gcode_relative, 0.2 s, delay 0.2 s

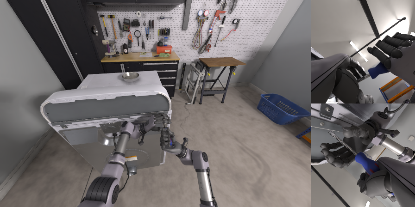R 544 -52 972, 13 14 98, 17 97 -16, 0, tips 30 67 101, 22 44 66, 5 39 64, -11 37 60, -27 36 55. L 626 -70 903, 4 -99 -11, 0 11 -99, 44, tips 15 -17 125, 23 -76 126, 5 -76 125, -13 -76 121, -34 -77 109. Base. Head 0 40. Camera 245 0 1385, 77 0 -64, 0 -100 0

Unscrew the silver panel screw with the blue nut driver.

T2 G91 G1 X-0.9 Y6.8 Z1.2 A2.7 B-0.3 C1.1 S43.9
